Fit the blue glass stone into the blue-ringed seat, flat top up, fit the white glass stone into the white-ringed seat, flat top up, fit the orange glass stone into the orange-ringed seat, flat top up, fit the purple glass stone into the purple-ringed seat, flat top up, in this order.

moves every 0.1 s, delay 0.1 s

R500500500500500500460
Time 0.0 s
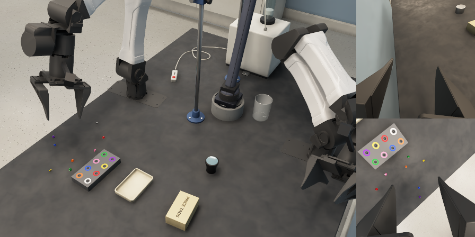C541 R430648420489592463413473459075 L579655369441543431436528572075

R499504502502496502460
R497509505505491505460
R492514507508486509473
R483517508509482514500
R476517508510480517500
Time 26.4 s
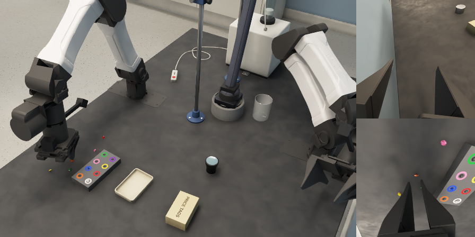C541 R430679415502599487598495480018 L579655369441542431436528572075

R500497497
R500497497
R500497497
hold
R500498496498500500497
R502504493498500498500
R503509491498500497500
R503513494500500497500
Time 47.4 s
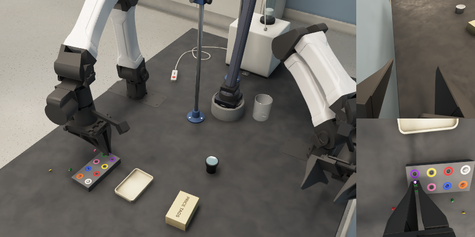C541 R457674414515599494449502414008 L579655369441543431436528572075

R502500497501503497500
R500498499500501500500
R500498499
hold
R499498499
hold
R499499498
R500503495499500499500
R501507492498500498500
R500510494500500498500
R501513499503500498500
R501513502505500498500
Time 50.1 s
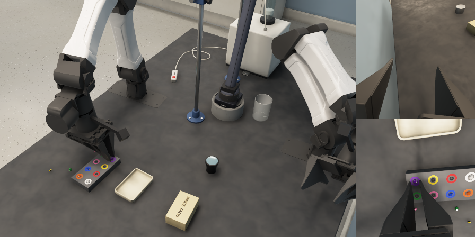C541 R457677414517598496448506415015 L579655369441543431436528572075

hold
hold
hold
hold
hold
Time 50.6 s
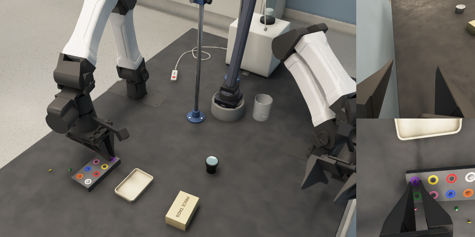C541 R457677414517598496448506415015 L579655369441543431436528572075

hold
R499484496494500502503
R499474495491500503540
R501464502488500501540
R504458511487499499536
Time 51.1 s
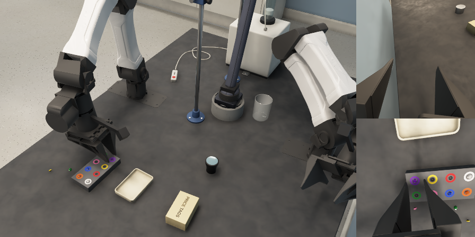C541 R457676413517598494448503415039 L579655369441543431436528572075

R507452521485499497500
R508450529485499497500
R507457527487499498500
R507468519490499500500
R505485509495499500500
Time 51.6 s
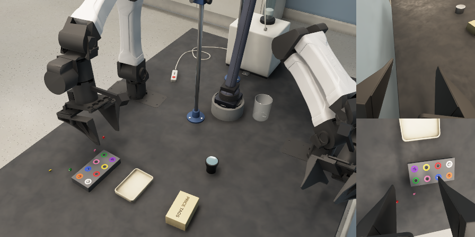C541 R456656418514595471447483417075 L579655369441543431436528572075

R503499503499500500500
R502504501
R501504501
R500504501501500500500
hold
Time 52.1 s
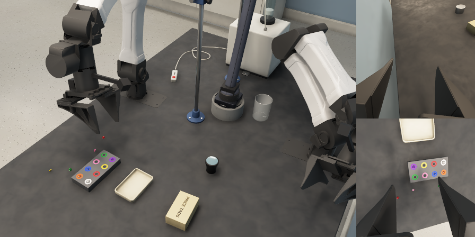C541 R457654419513594468447479418075 L579655369441543431436528572075

hold
hold
hold
hold
hold
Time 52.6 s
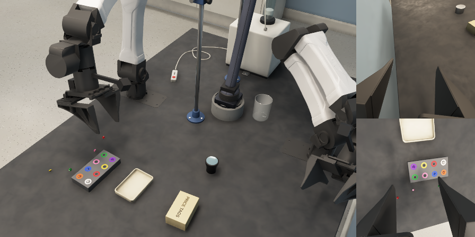C541 R457654419513594468447479418075 L579655369441543431436528572075

done
